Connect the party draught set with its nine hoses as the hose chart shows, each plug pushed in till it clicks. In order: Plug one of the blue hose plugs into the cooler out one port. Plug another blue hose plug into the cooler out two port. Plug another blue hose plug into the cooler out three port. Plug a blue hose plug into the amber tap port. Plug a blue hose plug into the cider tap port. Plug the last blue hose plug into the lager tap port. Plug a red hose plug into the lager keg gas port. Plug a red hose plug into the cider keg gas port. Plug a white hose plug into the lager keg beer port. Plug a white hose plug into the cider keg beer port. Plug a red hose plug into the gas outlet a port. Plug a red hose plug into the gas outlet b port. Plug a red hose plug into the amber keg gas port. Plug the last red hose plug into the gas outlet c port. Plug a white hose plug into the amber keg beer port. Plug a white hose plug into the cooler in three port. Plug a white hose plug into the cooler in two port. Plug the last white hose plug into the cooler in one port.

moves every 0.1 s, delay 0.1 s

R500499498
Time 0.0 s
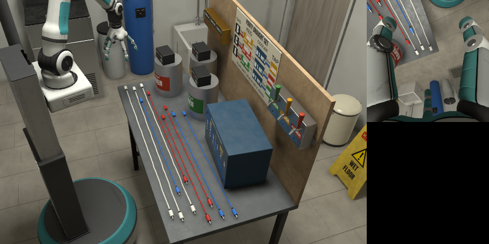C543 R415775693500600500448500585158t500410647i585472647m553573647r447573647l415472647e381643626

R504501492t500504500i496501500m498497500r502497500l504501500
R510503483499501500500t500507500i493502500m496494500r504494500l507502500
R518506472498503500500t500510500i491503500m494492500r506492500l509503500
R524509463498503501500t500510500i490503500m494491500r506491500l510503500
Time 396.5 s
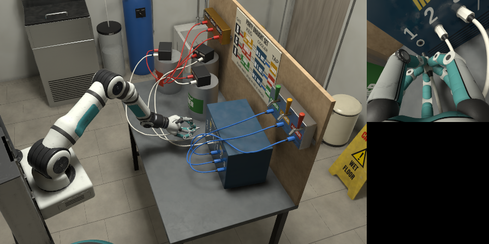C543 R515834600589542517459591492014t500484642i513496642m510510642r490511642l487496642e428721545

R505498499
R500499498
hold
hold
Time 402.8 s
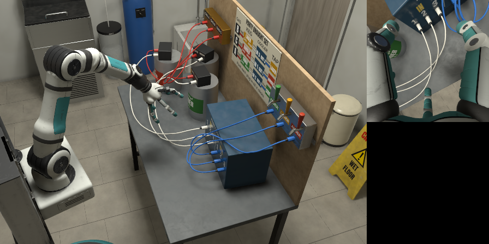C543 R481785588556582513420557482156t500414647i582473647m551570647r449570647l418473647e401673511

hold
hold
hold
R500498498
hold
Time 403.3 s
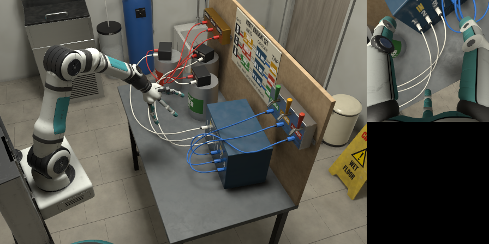C543 R481785588556582513420557482158t500410647i585472647m553573647r447573647l414472647e401673511

hold
R499499498
hold
hold
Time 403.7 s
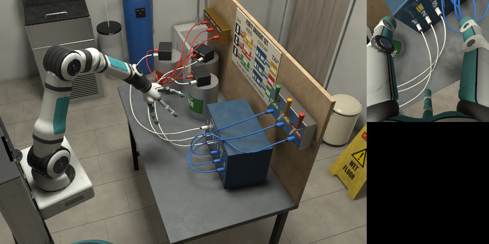C543 R481785588556582513420557482158t500410647i585472647m553573647r447573647l414472647e401673510

hold
hold
hold
hold
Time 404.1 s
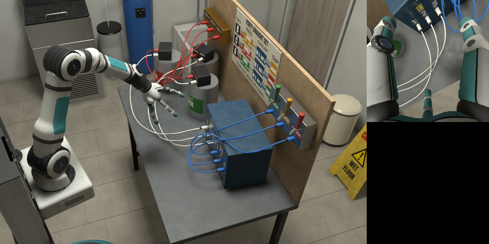C543 R481785588556582513420557482158t500410647i585472647m553573647r447573647l414472647e401673510

done
